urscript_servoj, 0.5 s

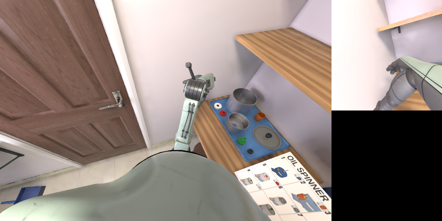R joints 0 21 131 -11 -94 69, 677 -1 1146, 65 41 -64, 53 -85 0, 115, tips 19 -13 147, 30 125 149, 8 126 150, -13 48 80. Torso joints 648. Base. Head 16 55. Camera 98 21 1618, 56 16 -81, 27 -96 0
servoj([-0.0072, 0.3617, 2.2927, -0.1932, -1.6357, 1.2076])
rq_move(0)
set_thumb([0.019, -0.013, 0.147])
set_index([0.030, 0.125, 0.149])
set_middle([0.008, 0.126, 0.150])
set_ring([-0.013, 0.048, 0.080])
set_torso([0.648])
set_base([0.000, 0.000, 0.0000])
set_head([0.2736, 0.9526])

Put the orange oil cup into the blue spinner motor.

servoj([-0.0030, 0.3616, 2.2911, -0.1886, -1.6337, 1.2065])
set_thumb([0.019, -0.013, 0.148])
set_ring([-0.013, 0.048, 0.081])
set_base([0.000, 0.000, -0.1788])
